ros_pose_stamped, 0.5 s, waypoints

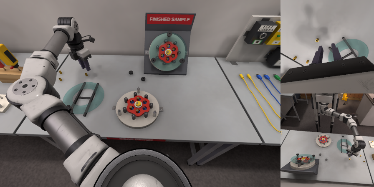R 803 337 90, -1 -1 -100, -49 -87 1, 29. Base. Head 3 50. Camera 246 4 549, 64 3 -77, 5 -100 0
pose: {position: {x: 0.8028, y: 0.3374, z: 0.0901}, orientation: {x: 0.967, y: -0.255, z: -0.002, w: 0.005}}
gripper: {position: 0.0288}
base: {forward: 0.0000, left: 0.0000, turn_left: 0.000}
head: {pan: 0.046, tilt: 0.879}

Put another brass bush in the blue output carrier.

pose: {position: {x: 0.8306, y: 0.3704, z: 0.0527}, orientation: {x: 0.967, y: -0.254, z: -0.002, w: 0.003}}
base: {forward: 0.0002, left: -0.0003, turn_left: 0.000}
